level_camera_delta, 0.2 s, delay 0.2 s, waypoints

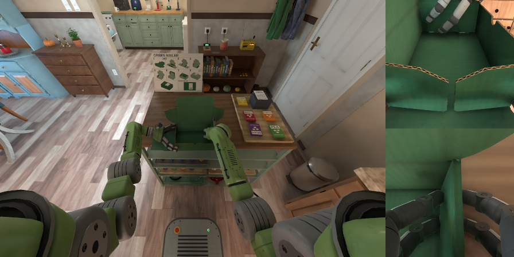R 119 647 502, -1 78 63, 100 -1 3, 13, tips 18 -12 145, 18 17 145, -18 18 144, -18 -20 144. L -90 646 466, 95 31 -1, -1 0 -100, 126, tips 18 81 140, 18 -79 141, -18 -79 142, -18 81 141. Base. Head 0 50. Camera 1578, 0 77 64, 100 0 0

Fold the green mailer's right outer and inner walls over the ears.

R503498500500500505487t500517494i500480494m500488497r500515496 L500500501500500500499t500479507i500531508m500552507r500440507 B500500500 E500500
